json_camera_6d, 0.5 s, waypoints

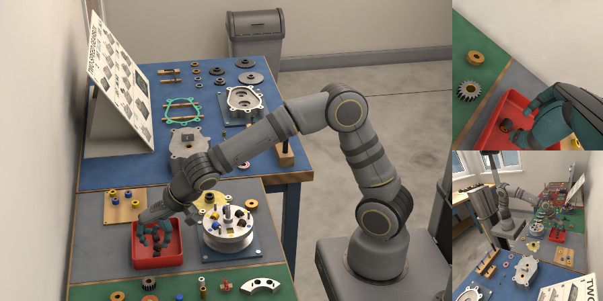R -155 202 1364, 1 84 54, -99 -5 9, 16, tips 13 20 104, 13 60 105, 5 37 62. Base. Camera 979, -1 -83 -56
{"arm": {"position": [-0.155, 0.202, 1.364], "rotation": [-0.104, 0.538, -0.836, -0.995, -0.049, 0.093], "gripper": 0.016, "thumb": [0.013, 0.020, 0.104], "index": [0.013, 0.060, 0.105], "middle": [0.005, 0.037, 0.062]}, "base": [0.000, 0.000, 0.000]}

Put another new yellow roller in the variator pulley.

{"arm": {"position": [-0.182, 0.144, 1.436], "rotation": [-0.580, 0.134, -0.803, -0.787, -0.346, 0.511], "gripper": 0.016, "thumb": [0.013, 0.020, 0.104], "index": [0.013, 0.059, 0.105], "middle": [0.005, 0.037, 0.062]}, "base": [0.000, 0.000, 0.000]}
